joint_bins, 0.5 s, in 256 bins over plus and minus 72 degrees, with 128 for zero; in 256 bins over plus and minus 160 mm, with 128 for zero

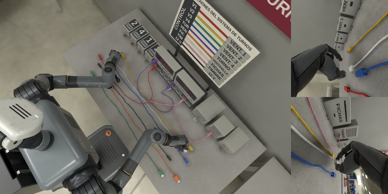R joints -7 13 -20 100 -54 -73 36, 492 -344 865, -1 -70 -71, 94 -25 23, 2, tips 15 34 123, 25 61 124, 6 45 63, -14 43 57. L joints -2 39 -32 104 -35 -81 51, 499 388 872, 2 70 -71, -94 -24 -26, 21, tips 17 -21 124, 26 -72 125, 6 -44 75, -13 -40 66. Torso joints 713. Base. Camera 289 -247 1982, 18 24 -95, 80 -60 0

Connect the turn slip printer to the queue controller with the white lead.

128 128 128 128 128 128 128 0 128 128 128 128 128 128 128 128 128 128 128 128 126 129 129 129 128 128 128 55 128 128 128 128 128 128 128 128 128 128 128 128 128 128 128 128
